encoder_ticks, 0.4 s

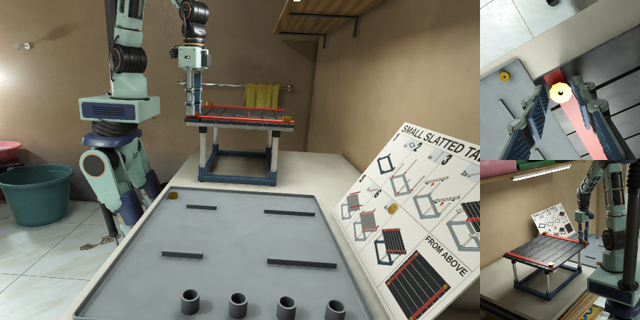R joints 36 9 0 124 0 47 157, 325 -219 249, 0 0 -100, 23 97 0, 35. Torso joints 418. Base. Camera 506 -1170 362, -2 96 -28, 100 4 5
2460,2148,2043,3463,2047,2580,3835,35,418,0,0,2048

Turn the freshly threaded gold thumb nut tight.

2469,2147,2054,3464,2044,2579,3710,35,418,0,0,2048
